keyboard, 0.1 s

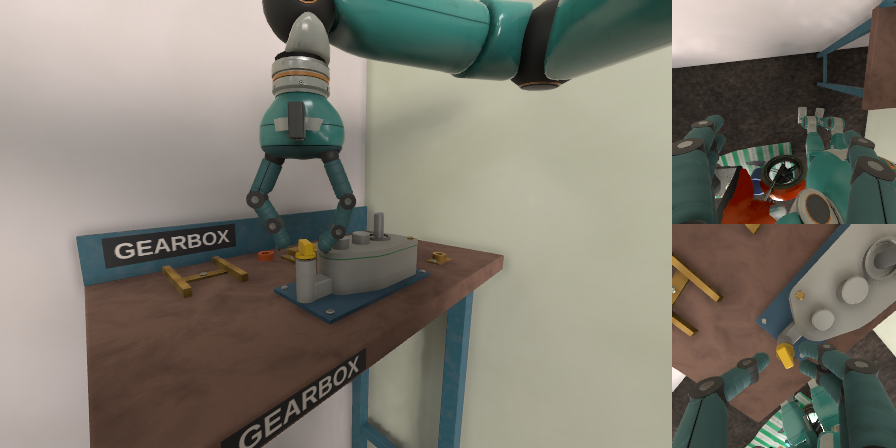R -37 64 299, 0 100 1, 100 0 0, 32, tips 0 -25 146, 12 24 146, -12 24 147. L -425 -198 -54, 0 100 0, 82 0 57, 126, tips 0 75 145, 12 -74 147, -12 -74 147. Base. Head -34 10. Camera 147, 0 17 99, 100 0 0

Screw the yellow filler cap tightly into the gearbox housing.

R> r1 x1
